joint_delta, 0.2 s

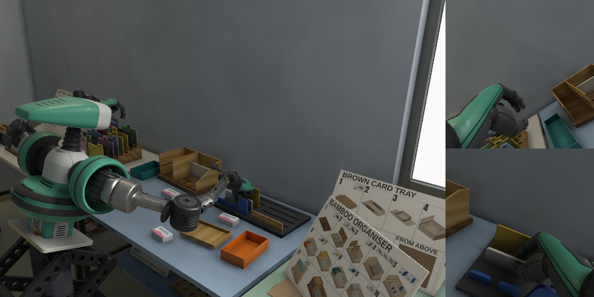R joints 78 67 -64 91 69 -39 37, 679 -324 819, 22 30 -93, 98 -10 20, 1, tips 15 37 124, 24 54 126, 7 54 125, -9 40 59, -21 39 54. L joints 121 86 -64 135 69 -74 51, 496 269 1097, 49 0 -87, -87 0 -49, 19, tips 15 -30 125, 23 -63 126, 7 -64 125, -10 -41 65, -22 -39 60. Torso joints 131. Base. Camera -561 -1324 1605, 71 62 -33, 67 -75 1

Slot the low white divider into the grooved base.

R502500502501502497499499t501514495i498492497m499493497r500501498l500500499 L500500500500500500500501t500500500i500500499m500500500r500500500l500500500 B500500500
